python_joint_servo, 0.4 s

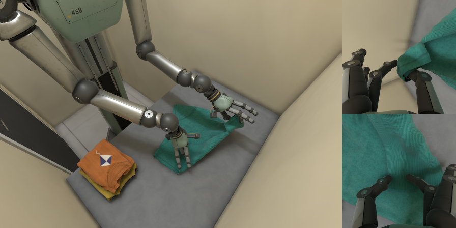R joints 16 -7 -20 69 -9 -66 84, 584 10 26, 28 20 -94, 59 -81 0, 31, tips 0 -25 145, 23 101 131, 0 23 147, -23 103 129. L joints 8 -8 -3 86 17 -34 -10, 708 214 161, 85 12 -52, -51 -8 -85, 0, tips 0 8 146, 23 -78 145, 0 -9 149, -23 -78 145. Torso joints 907. Base. Camera 757 -273 785, -39 41 -82, 74 67 -2
right.servo_j([0.274, -0.130, -0.355, 1.204, -0.156, -1.159, 1.463])
right.gripper.move(0.031)
right.move_thumb(0.000, -0.025, 0.145)
right.move_index(0.023, 0.101, 0.131)
right.move_middle(0.000, 0.023, 0.147)
right.move_ring(-0.023, 0.103, 0.129)
left.servo_j([0.142, -0.140, -0.045, 1.508, 0.297, -0.594, -0.174])
left.gripper.move(0.000)
left.move_thumb(0.000, 0.008, 0.146)
left.move_index(0.023, -0.078, 0.145)
left.move_middle(0.000, -0.009, 0.149)
left.move_ring(-0.023, -0.078, 0.145)
torso.move(0.907)
base.move(0.000, 0.000, 0.000)

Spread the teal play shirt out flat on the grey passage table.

right.servo_j([0.278, -0.130, -0.352, 1.193, -0.156, -1.151, 1.460])
right.move_thumb(0.000, -0.026, 0.145)
right.move_index(0.023, 0.102, 0.130)
right.move_middle(0.000, 0.024, 0.147)
right.move_ring(-0.023, 0.103, 0.130)
left.move_thumb(0.000, -0.010, 0.137)
left.move_middle(0.000, 0.020, 0.133)
